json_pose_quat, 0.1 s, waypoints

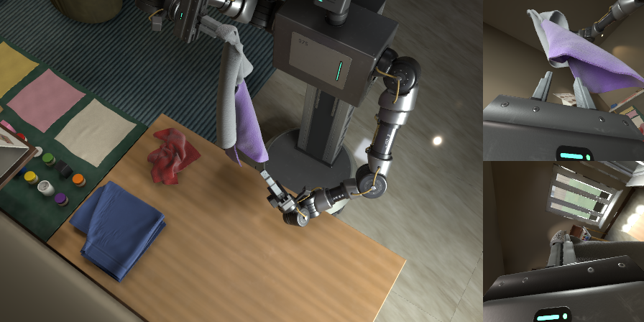R 500 -100 1667, 0 100 -8, 50 -7 -86, 2. L 517 38 1085, -4 -64 77, -47 -67 -58, 42. Base. Camera 1091 356 2482, -37 -27 -89, -54 84 -3
{"right": {"position": [0.500, -0.100, 1.667], "rotation": [0.654, -0.712, -0.188, -0.175], "gripper": 0.002}, "left": {"position": [0.517, 0.038, 1.085], "rotation": [0.235, 0.066, -0.333, 0.911], "gripper": 0.042}, "base": [0.000, 0.000, 0.000]}

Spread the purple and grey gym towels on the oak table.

{"right": {"rotation": [0.655, -0.711, -0.188, -0.175], "gripper": 0.000}, "left": {"position": [0.508, 0.013, 1.091], "rotation": [0.136, 0.007, -0.272, 0.953]}}
